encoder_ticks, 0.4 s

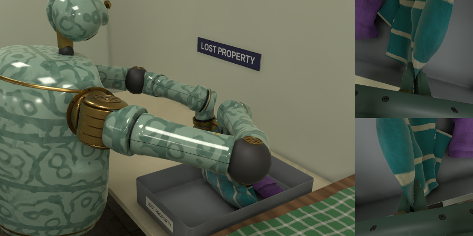R joints 88 55 -86 115 106 -103 3, 480 -254 114, 12 -3 -99, 99 -1 12, 3. L joints 90 -7 -87 76 106 -108 26, 483 -109 114, 12 -2 -99, -99 0 -12, 4. Torso joints 262. Base. Camera -215 -983 704, 51 77 -37, 84 -55 1
3054,2678,1070,3360,3255,874,2083,3,3068,1974,1054,2913,3250,823,2348,4,262,0,0,2048

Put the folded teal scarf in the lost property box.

2972,2718,1031,3447,3197,915,2122,5,2999,1986,1000,3002,3228,856,2423,6,262,0,0,2048
